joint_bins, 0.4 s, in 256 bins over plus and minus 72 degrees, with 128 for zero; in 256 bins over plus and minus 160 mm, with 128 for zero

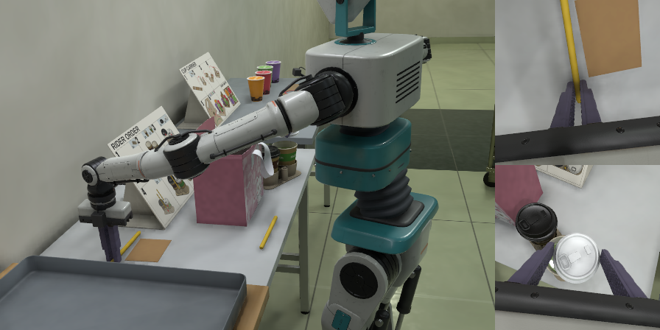R joints 33 85 -46 110 -90 46 -15, 482 -360 163, 47 33 -82, 58 -82 0, 85. L joints 64 40 -75 43 -99 73 -70, 573 418 14, 2 -6 -100, -95 -33 0, 10. Torso joints 395. Base. Camera -485 1319 775, 52 -77 -36, -84 -54 -5

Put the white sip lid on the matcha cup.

124 124 124 132 116 122 137 169 128 128 128 128 128 128 128 16 128 128 128 128
